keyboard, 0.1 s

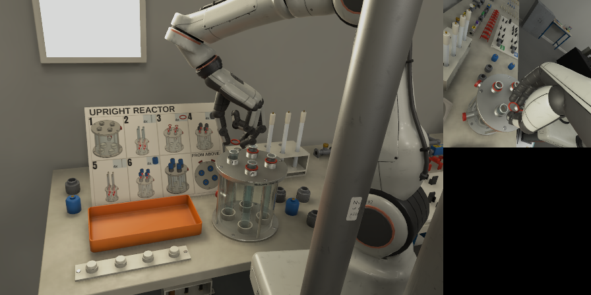R 63 377 869, -1 100 0, 100 1 2, 22, tips 21 44 176, 34 86 178, 9 87 177, -14 58 90, -30 56 81. Base. Camera 642, 3 42 91, 100 -7 0

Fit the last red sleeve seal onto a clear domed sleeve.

> f1 x2
